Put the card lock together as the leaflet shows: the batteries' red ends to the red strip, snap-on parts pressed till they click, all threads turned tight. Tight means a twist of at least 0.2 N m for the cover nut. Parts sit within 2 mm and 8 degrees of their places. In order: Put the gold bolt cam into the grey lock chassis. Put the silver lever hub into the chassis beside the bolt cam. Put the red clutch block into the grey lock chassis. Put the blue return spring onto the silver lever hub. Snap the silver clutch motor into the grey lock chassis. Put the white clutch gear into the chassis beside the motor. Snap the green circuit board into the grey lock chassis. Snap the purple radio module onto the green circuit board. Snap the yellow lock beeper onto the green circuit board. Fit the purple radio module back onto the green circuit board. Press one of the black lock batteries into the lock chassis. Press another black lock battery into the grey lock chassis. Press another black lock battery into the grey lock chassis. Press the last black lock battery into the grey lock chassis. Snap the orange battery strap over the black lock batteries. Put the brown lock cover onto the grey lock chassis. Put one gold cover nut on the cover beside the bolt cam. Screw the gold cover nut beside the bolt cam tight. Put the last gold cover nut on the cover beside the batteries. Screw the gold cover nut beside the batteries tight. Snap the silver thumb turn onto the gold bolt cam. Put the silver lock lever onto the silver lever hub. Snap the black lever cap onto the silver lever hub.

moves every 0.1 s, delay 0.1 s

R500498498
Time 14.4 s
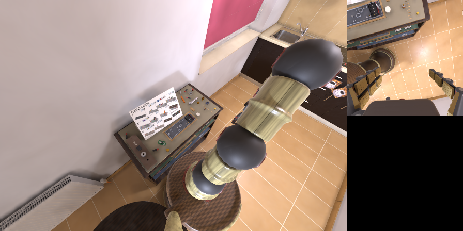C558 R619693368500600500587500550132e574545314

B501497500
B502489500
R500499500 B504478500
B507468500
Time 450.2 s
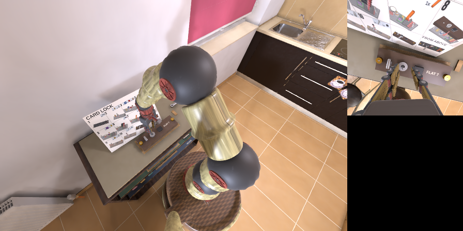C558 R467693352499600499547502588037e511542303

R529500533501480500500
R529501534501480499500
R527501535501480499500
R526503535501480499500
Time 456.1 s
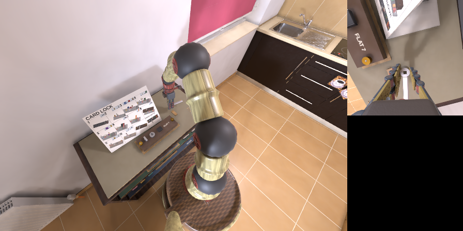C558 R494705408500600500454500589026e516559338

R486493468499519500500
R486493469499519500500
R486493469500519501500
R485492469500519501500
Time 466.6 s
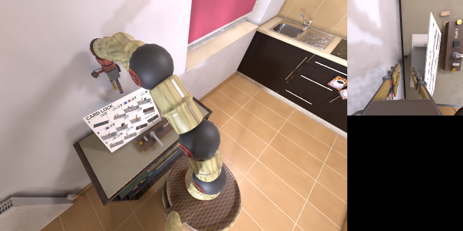C558 R415652399493599508567510426033e491551321

R501508500
R500519500
R500530501
R499532502
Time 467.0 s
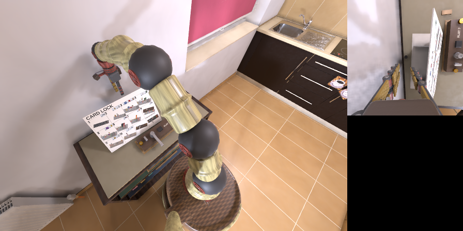C558 R415656399493599508567510426033e490553322

R500534502
R500534502
R499533503
R499533503
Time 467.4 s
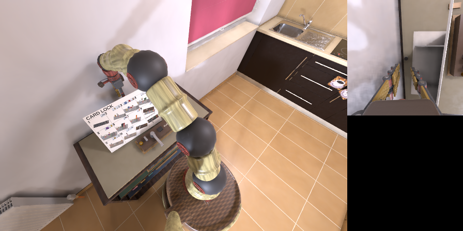C558 R414672400493600507567510426033e487558326

R499533503
R499533502
R499532502
R499533502
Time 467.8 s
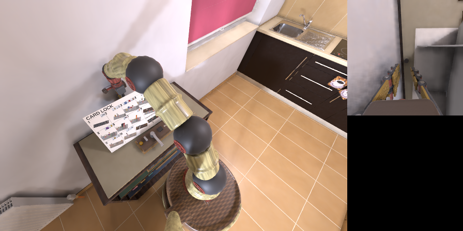C558 R413684402494600507567510426033e483565330

R500533501
R501533500
R501533500
R502533499
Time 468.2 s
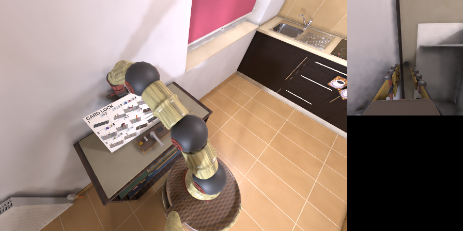C558 R412700402493600507567510426033e480572333

R502527499
R501519499
R501508500
hold
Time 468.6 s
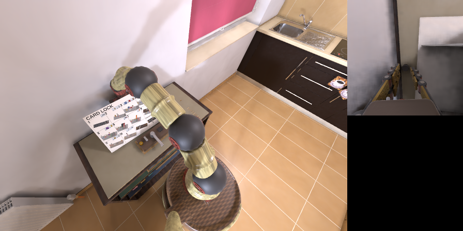C558 R413710402493600507567510426033e477578336

hold
hold
hold
R501503500
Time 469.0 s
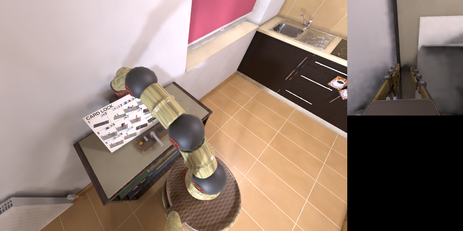C558 R412711402493599508567510426033e477578336

R500507500
R501510499
R501509499
R502507499
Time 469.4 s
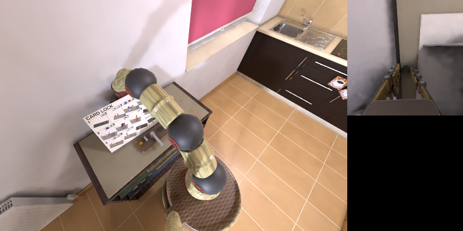C558 R412714402493599508567510426033e476580337

R501505499
hold
hold
hold
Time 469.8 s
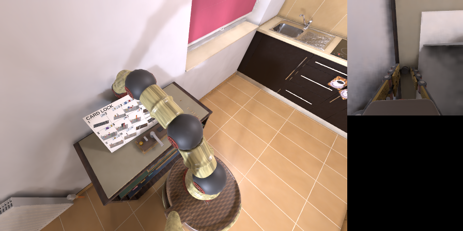C558 R412717402493599508567510426033e475582337

hold
R502498500499500501480
hold
hold
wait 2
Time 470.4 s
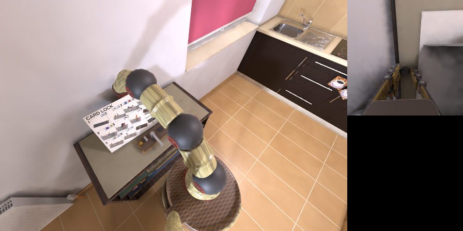C558 R412717402492599507567510426033e476582338

hold
hold
hold
hold
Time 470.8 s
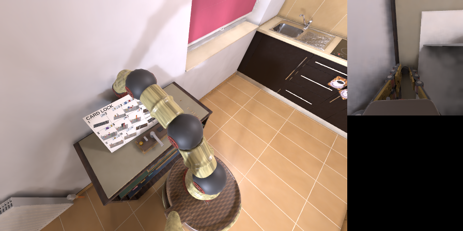C558 R412717402493599507567510426023e476582338

hold
hold
hold
R501487499
R502475499
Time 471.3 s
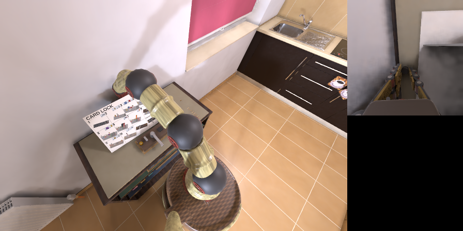C558 R412717402493599507567510426022e476582338

R501464499
R502462499
R502461500
R502460500
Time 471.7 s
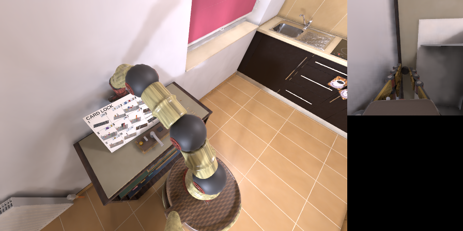C558 R412703402492599507567511426022e478575335

R502460499
R502459498
R503459497
R504458497
